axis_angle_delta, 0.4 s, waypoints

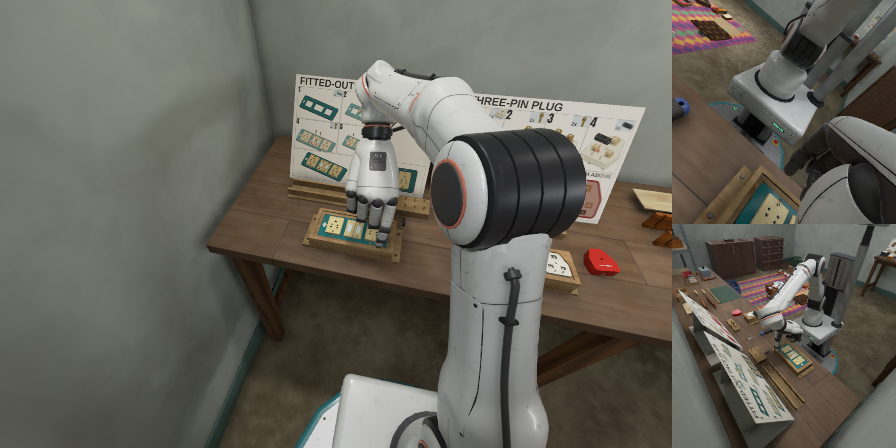R 495 161 85, 1 -1 -100, -99 -12 -1, 71, tips 22 3 177, 22 128 178, 8 62 105, -14 57 94, -30 55 84. Base. Camera 18 172 606, 65 13 -75, 20 -98 0

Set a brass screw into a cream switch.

position: 0.0 -0.2 -0.2; rotation: 0.00 -0.02 1.00 26.2; gripper: 4.5; thumb: 0.0 1.7 -0.1; index: 0.0 -2.1 -1.1; middle: 0.0 0.0 0.0; ring: 0.0 0.0 0.0; little: 0.0 0.0 0.0
base: 0.0 0.0 0.0
